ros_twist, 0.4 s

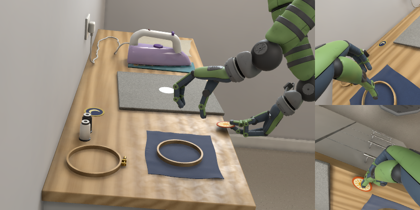R 475 -50 931, 95 -19 -23, -23 4 -97, 0, tips 17 43 145, 15 57 145, 6 34 78. L 636 92 1032, 24 -9 -97, -91 32 -26, 51, tips 15 -8 146, 23 -73 144, 6 -74 144. Camera 827 1198 1527, -7 -91 -41, -99 3 11

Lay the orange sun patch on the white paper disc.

right_twist: {linear: {x: 0.099, y: -0.134, z: 0.101}, angular: {x: 0.09, y: 0.36, z: -0.09}}
right_gripper: {position: 0.000}
right_thumb: {thumb_x: 0.000, thumb_y: 0.000, thumb_z: 0.000}
right_index: {index_x: 0.000, index_y: 0.000, index_z: 0.000}
right_middle: {middle_x: 0.002, middle_y: 0.000, middle_z: -0.005}
left_twist: {linear: {x: 0.000, y: -0.001, z: 0.000}, angular: {x: 0.00, y: 0.00, z: 0.00}}
left_gripper: {position: 0.050}
left_thumb: {thumb_x: 0.000, thumb_y: 0.000, thumb_z: 0.000}
left_index: {index_x: 0.000, index_y: 0.000, index_z: 0.000}
left_middle: {middle_x: 0.000, middle_y: 0.000, middle_z: 0.000}
